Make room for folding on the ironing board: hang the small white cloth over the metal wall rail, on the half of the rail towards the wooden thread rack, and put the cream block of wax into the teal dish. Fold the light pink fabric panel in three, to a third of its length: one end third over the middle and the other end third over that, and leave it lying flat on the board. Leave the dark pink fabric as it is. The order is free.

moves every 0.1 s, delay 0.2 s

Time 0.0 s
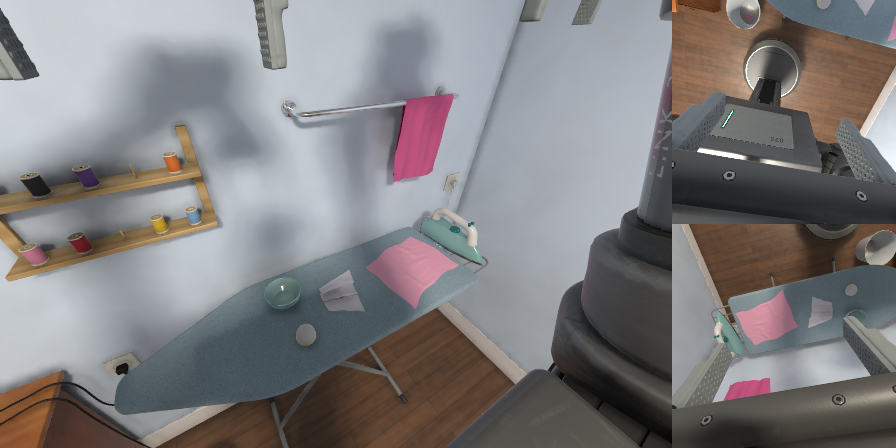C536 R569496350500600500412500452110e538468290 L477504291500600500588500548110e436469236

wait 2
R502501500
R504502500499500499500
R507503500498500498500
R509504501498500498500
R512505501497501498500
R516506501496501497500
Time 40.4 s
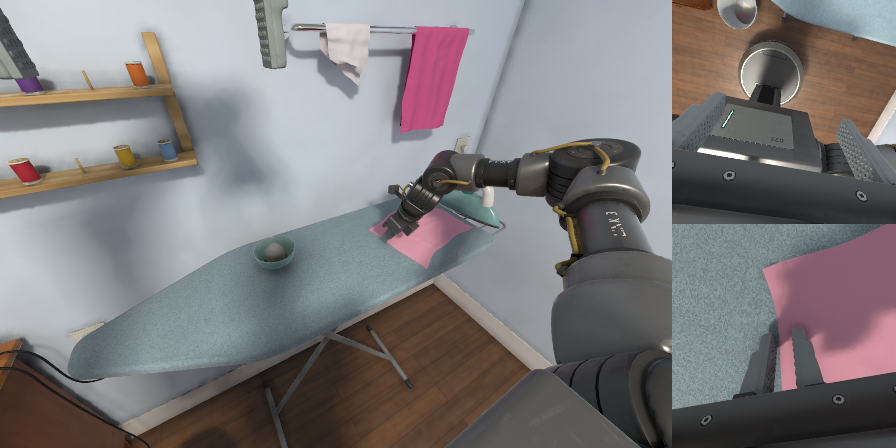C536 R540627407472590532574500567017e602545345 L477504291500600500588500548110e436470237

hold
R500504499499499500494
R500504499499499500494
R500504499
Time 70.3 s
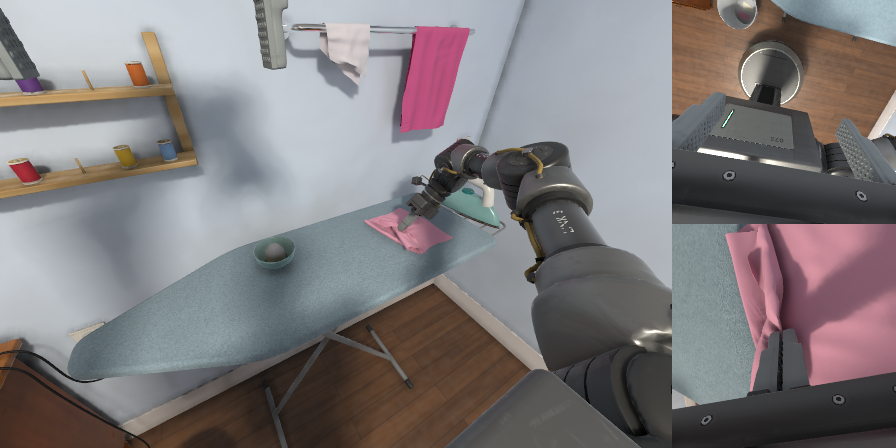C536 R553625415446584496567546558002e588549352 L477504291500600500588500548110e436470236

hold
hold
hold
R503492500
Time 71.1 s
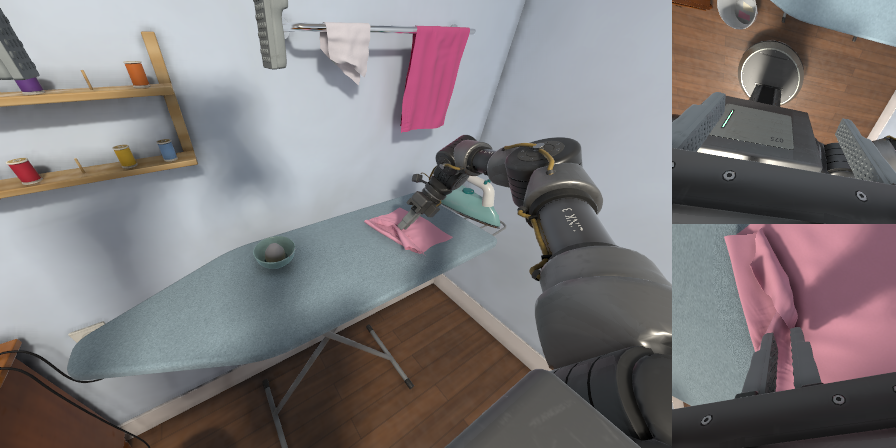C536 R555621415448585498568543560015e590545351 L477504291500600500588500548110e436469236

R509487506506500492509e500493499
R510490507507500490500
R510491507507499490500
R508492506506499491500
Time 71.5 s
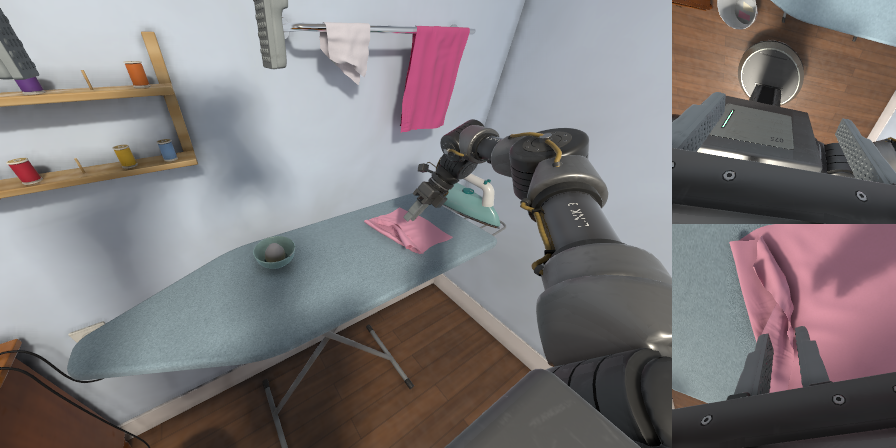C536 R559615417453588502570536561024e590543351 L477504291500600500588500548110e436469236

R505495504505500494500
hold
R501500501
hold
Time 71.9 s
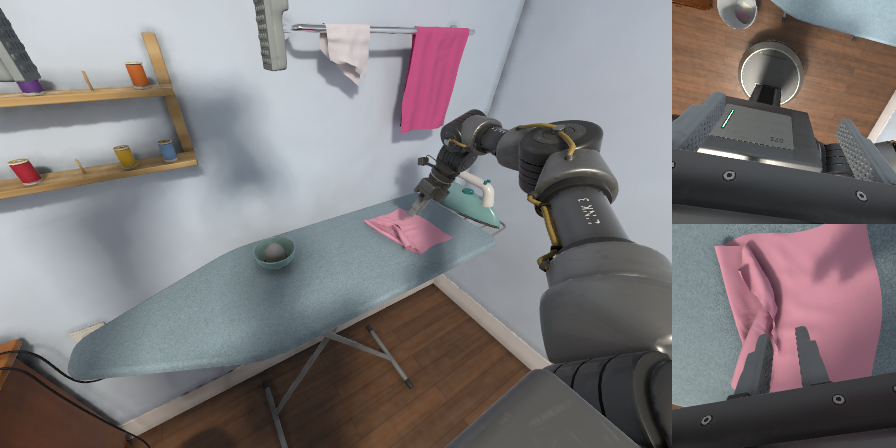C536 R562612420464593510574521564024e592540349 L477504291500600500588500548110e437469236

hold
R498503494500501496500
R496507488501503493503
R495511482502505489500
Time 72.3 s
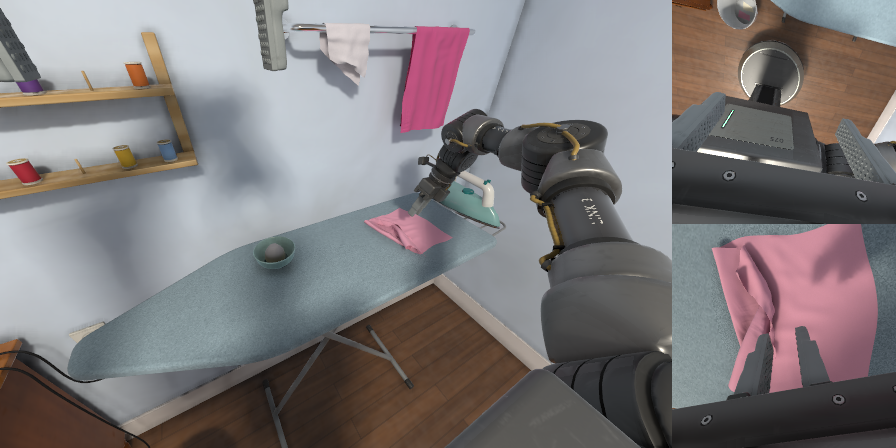C536 R562612420465593510574521564024e592540349 L477504291500600500588500548110e436469236

R494512479503506487500
R494512482503505488500
R495513486502504491500
R495516492501503495500
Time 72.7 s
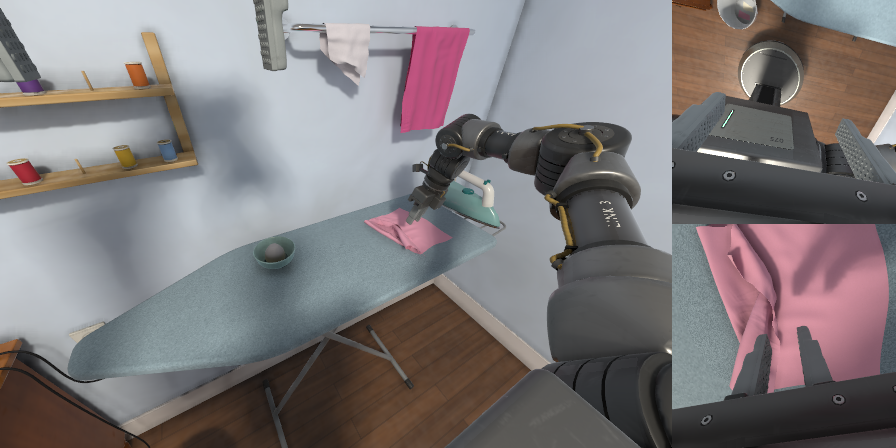C536 R560617412481597515580506559027e598540346 L477504291500600500588500548110e436470236

R495518497500501498500
R497516499
R498512500
R499510500
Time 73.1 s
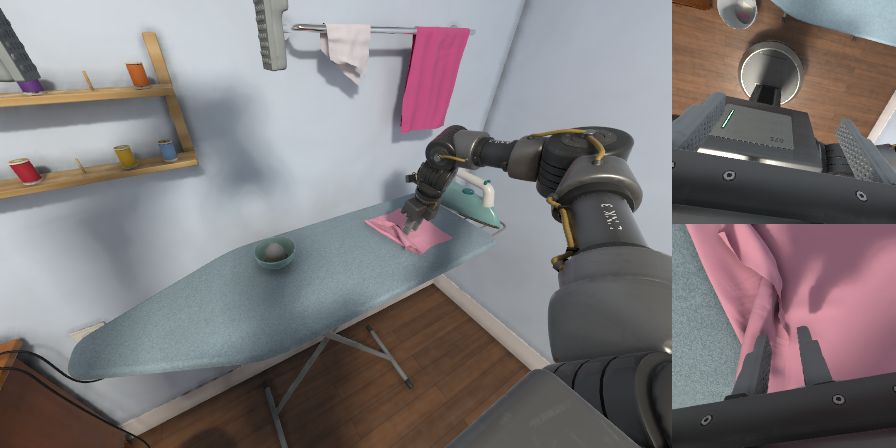C536 R558624409488598517582500557027e598542347 L477504291500600500588500548110e436469236

R500509500
R500506500
hold
hold
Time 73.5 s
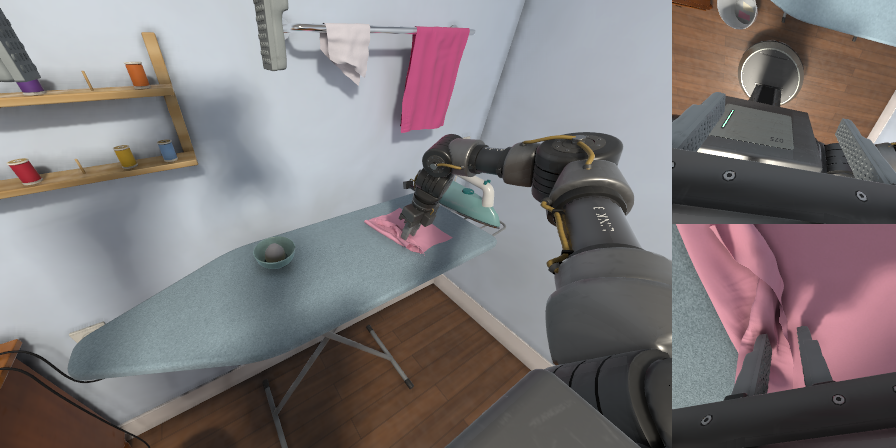C536 R558628410488598517582500557027e597544347 L477504291500600500588500548110e436469236

R500500499500500500490
R500500499500500500490
R500500500500500500490
hold
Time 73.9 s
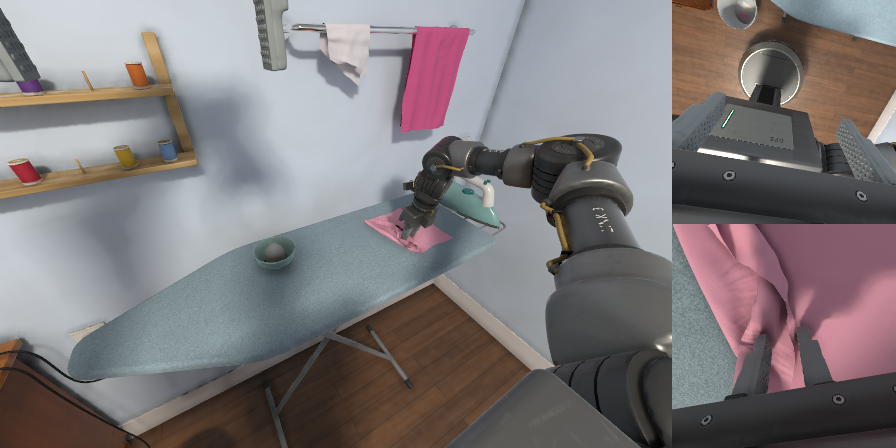C536 R558628409488598517582500557023e597544347 L477504291500600500588500548110e436469236

R500500500500500500494
hold
hold
hold
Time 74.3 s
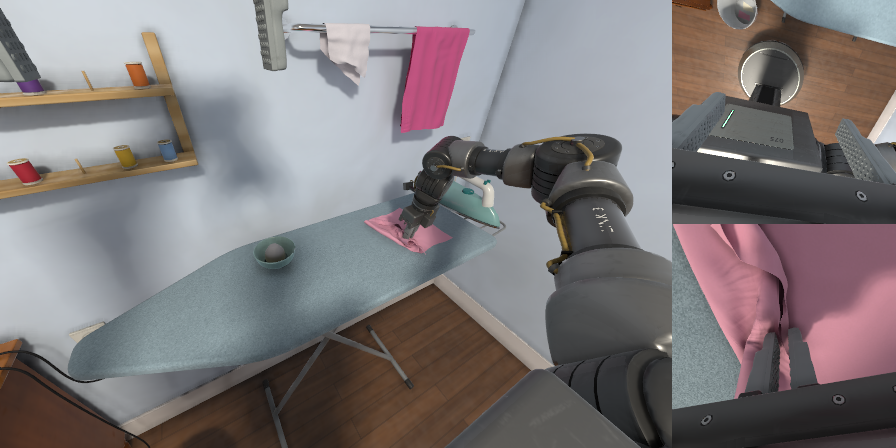C536 R558628409488598517582501557011e597544347 L477504291500600500588500548110e436469236

R500500500500500500496
hold
R500500500500500500495
hold
hold
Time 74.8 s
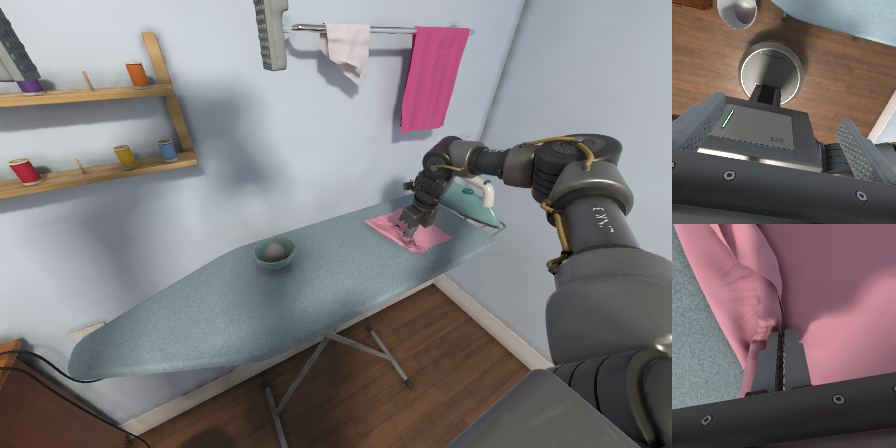C536 R558628410488598517582501557002e597544347 L477504291500600500588500548110e436469236

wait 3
R500493500498498502500
R500486500497495504500
R500480501495493506500
R502480502494493507500
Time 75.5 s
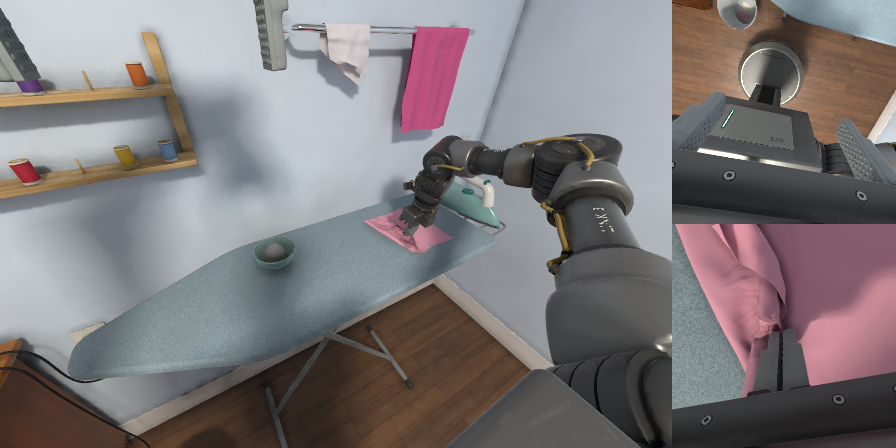C536 R558627409487598516582502558002e597544347 L477504291500600500588500548110e436469236

R506485506493495508500
R510492509494497508500
R511497510494498507500
R510501509496499505500
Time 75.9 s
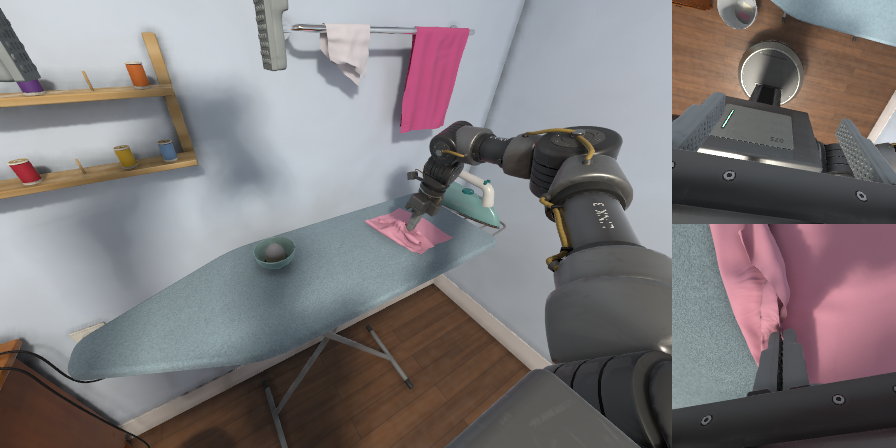C536 R559620411476597506576514564002e595541348 L477504291500600500588500548110e436469236

R506501505498500503500
hold
hold
hold
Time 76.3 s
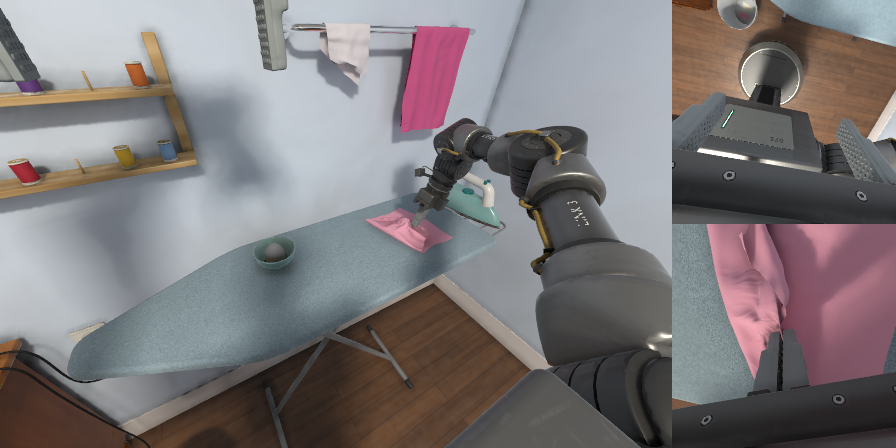C536 R563619414468595500573525564002e588543351 L477504291500600500588500548110e436469236

R500500500
R499499500
R496495497500500499500
R492490493501500499500
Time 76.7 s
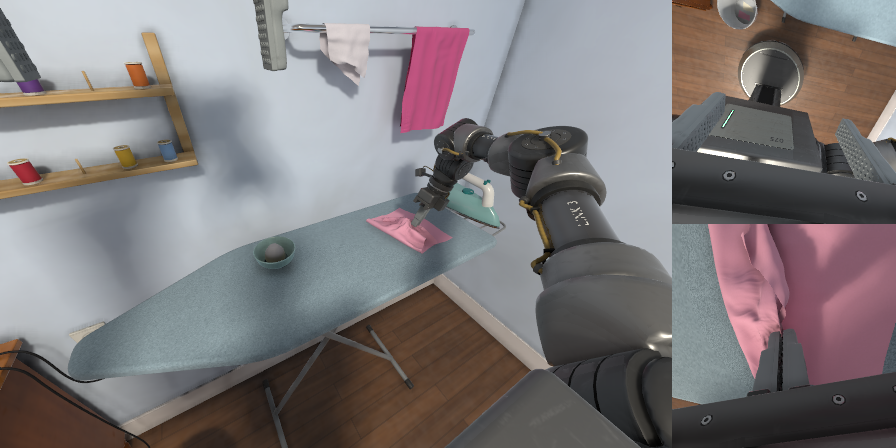C536 R563619414468595500573524564002e588543351 L477504291500600500588500548110e436469236

R489486490501500499500
R488486489501500499500
R487488488
R486491487
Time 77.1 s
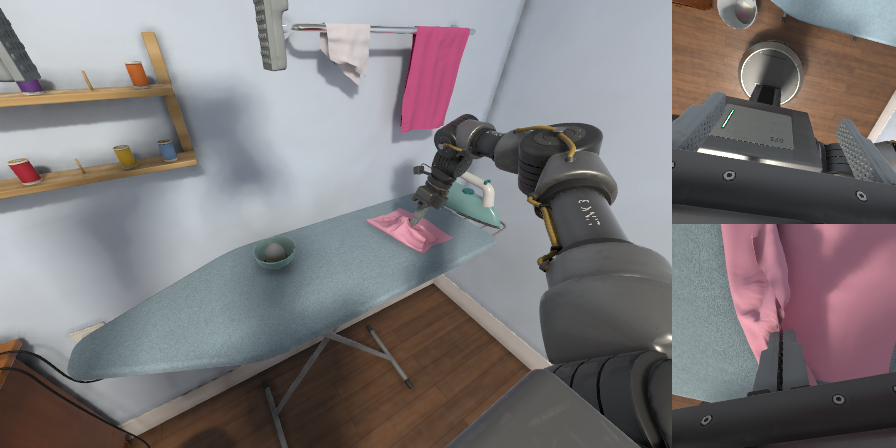C536 R561616412469595501573523564002e591540349 L477504291500600500588500548110e436469236

R485493487498500502500
R485495486
R486496488498500502500
R488497489498499502500
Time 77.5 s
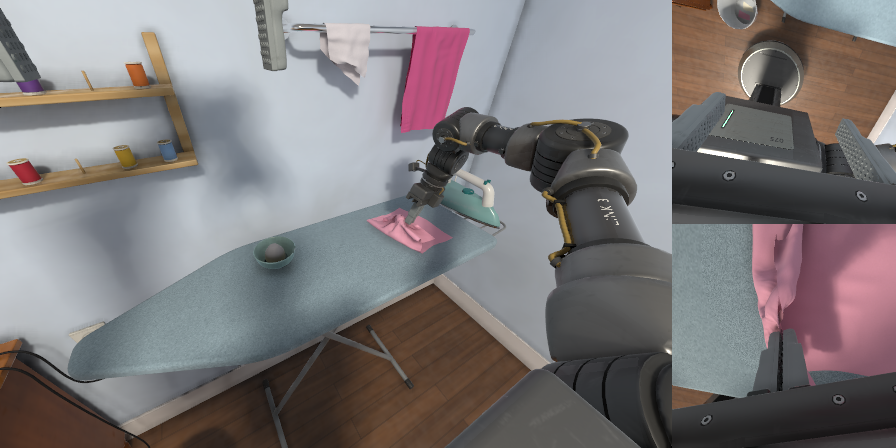C536 R554612406469595500574524564002e596538347 L477504291500600500588500548110e436469236

R493498494
hold
hold
hold
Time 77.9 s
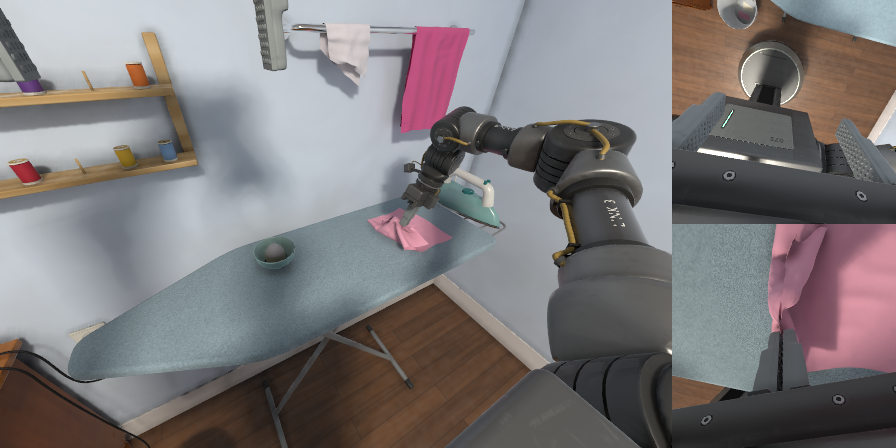C536 R550611403467594498573526564002e597538347 L477504291500600500588500548110e436469236

R500500499
hold
hold
hold
R498506499498500503500
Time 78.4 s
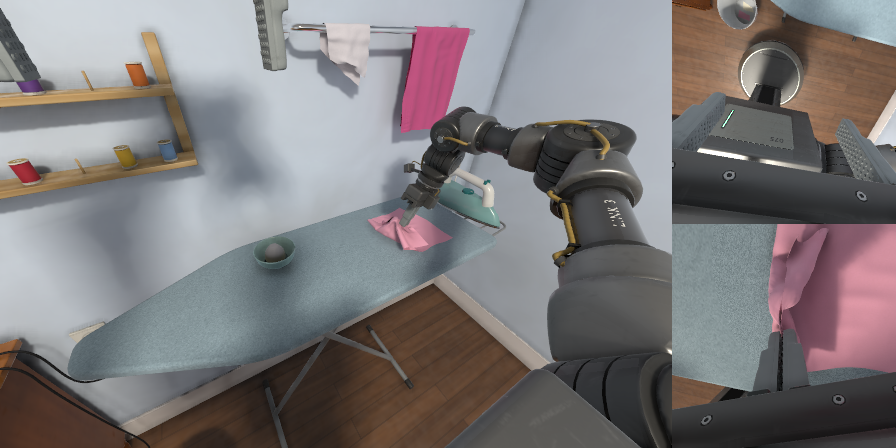C536 R550611403467594498572526564002e597539347 L477504291500600500588500548110e436469236

R496512497495500506500
R495516496493501508500
R496516497493501509500
R499516499494500508500
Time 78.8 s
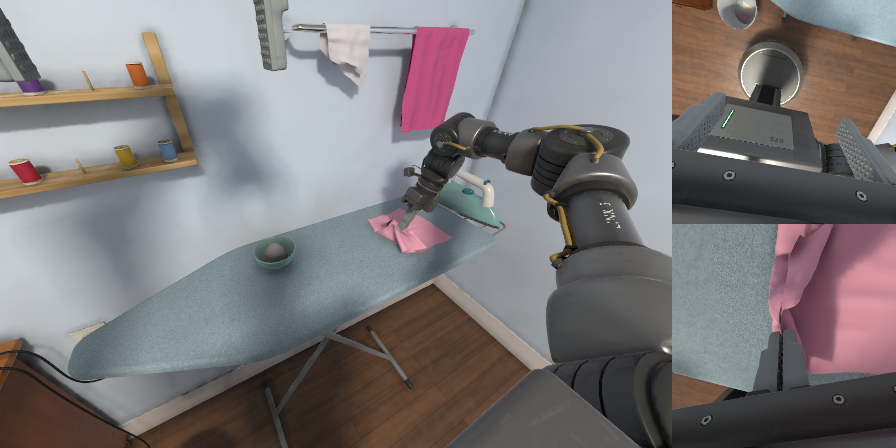C536 R549614402462592494571533562002e596540347 L477504291500600500588500548110e436469236

R504515503495500507500
R508512507497500504500
R512509510
R514504513501500498500
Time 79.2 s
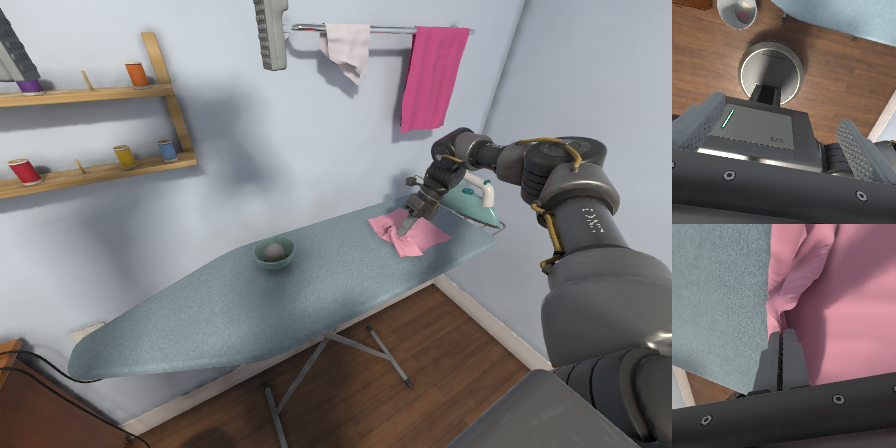C536 R550621403452587487567546558002e593547350 L477504291500600500588500548110e436469236

R515503513502500497500
R513503512503500496500
R511505509504500495500
R508506507504500495500
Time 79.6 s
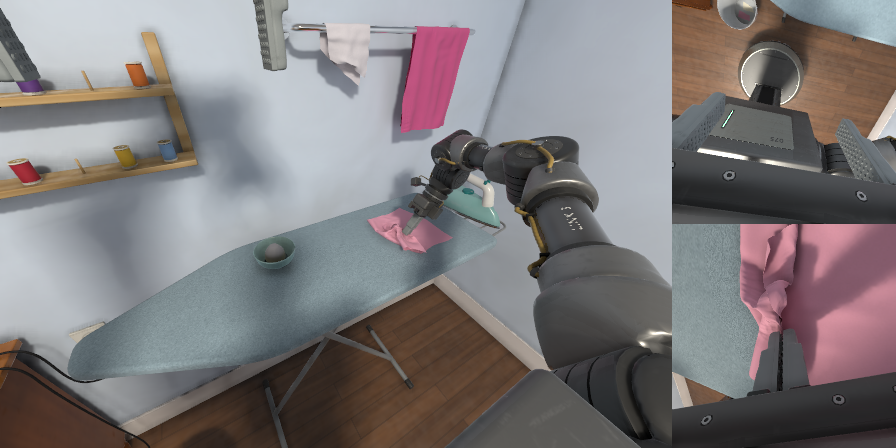C536 R556623408455589489568542559002e587547352 L477504291500600500588500548110e436469236

R505505504504500495500
R502503502503500497500
hold
hold
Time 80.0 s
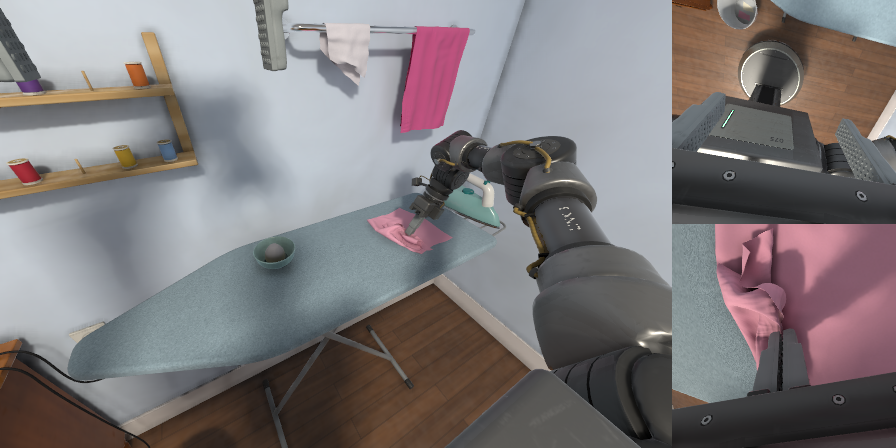C536 R558625410461592493571535562002e588547352 L477504291500600500588500548110e436469236

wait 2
R500500499500500500522
hold
R500500500
hold
